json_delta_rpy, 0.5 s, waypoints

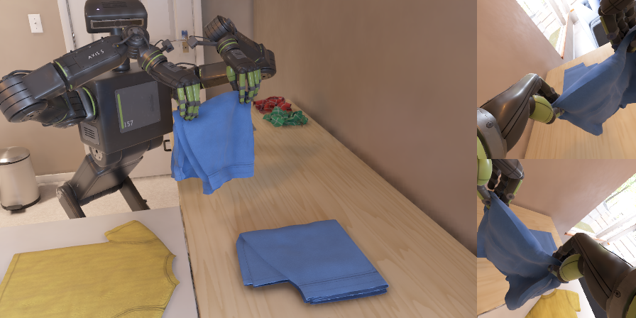R 465 -89 1107, 21 5 -98, 94 26 21, 2, tips 17 33 124, 22 51 126, 2 48 126, -13 47 122, -28 49 109. L 472 95 1105, 19 -5 -98, -95 23 -20, 3, tips 15 -32 124, 22 -49 125, 4 -50 127, -13 -48 122, -28 -49 109. Base. Camera 1213 -739 1423, -61 67 -41, 74 67 -2

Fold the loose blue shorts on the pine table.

{"right": {"position": {"x": 0.0, "y": -1.0, "z": 0.2}, "grip": 0.00, "thumb": {"thumb_x": 2.7, "thumb_y": 37.4, "thumb_z": -18.1}, "index": {"index_x": -3.2, "index_y": -23.1, "index_z": -11.4}, "middle": {"middle_x": 2.9, "middle_y": -11.0, "middle_z": -5.8}, "ring": {"ring_x": 0.1, "ring_y": -0.5, "ring_z": -0.3}, "little": {"little_x": 0.1, "little_y": 0.8, "little_z": 0.0}}, "left": {"position": {"x": -0.1, "y": -0.8, "z": 0.5}, "grip": 0.00, "thumb": {"thumb_x": 5.0, "thumb_y": -38.4, "thumb_z": -18.0}, "index": {"index_x": -3.6, "index_y": 21.9, "index_z": -11.3}, "middle": {"middle_x": 1.1, "middle_y": 13.5, "middle_z": -7.9}, "ring": {"ring_x": 0.4, "ring_y": 0.7, "ring_z": 0.3}, "little": {"little_x": 0.5, "little_y": -0.2, "little_z": 0.0}}, "base": {"forward": -37.6, "left": -22.4, "turn_left": 17.6}}
